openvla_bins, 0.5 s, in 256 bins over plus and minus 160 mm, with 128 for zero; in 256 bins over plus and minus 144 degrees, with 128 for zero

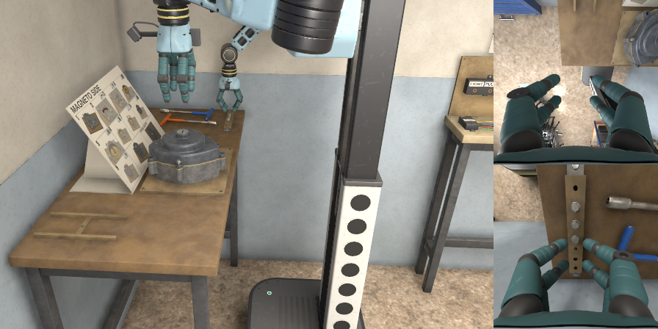R -69 -233 1765, 0 88 47, -100 -3 5, 20, tips 19 -18 131, 19 18 131, -19 18 131, -19 -18 131. L -139 -152 887, 0 88 48, 6 -48 88, 44, tips 19 31 131, 19 -30 131, -19 -31 131, -19 30 131. Base. Camera 1520, 0 -88 -47

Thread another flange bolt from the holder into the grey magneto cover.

128 135 133 128 128 128 21 128 133 128 128 124 128 128 125 128 128 131 128 128 128 128 128 128 128 102 128 128 128 128 128 128 128 128 128 128 128 128 128 128 128
